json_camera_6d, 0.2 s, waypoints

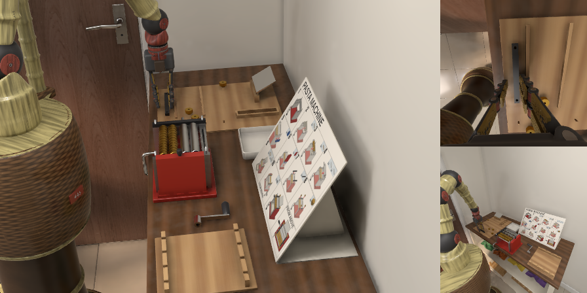R -184 -150 2152, 6 85 53, 99 -10 5, 28. Base. Camera 1026, -5 -85 -52
{"arm": {"position": [-0.184, -0.150, 2.152], "rotation": [-0.091, -0.520, 0.849, 0.994, -0.096, 0.047], "gripper": 0.028}, "base": [0.000, 0.000, 0.000]}

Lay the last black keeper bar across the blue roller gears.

{"arm": {"position": [-0.184, -0.150, 2.152], "rotation": [-0.090, -0.521, 0.849, 0.994, -0.095, 0.047], "gripper": 0.007}, "base": [0.000, 0.000, 0.000]}
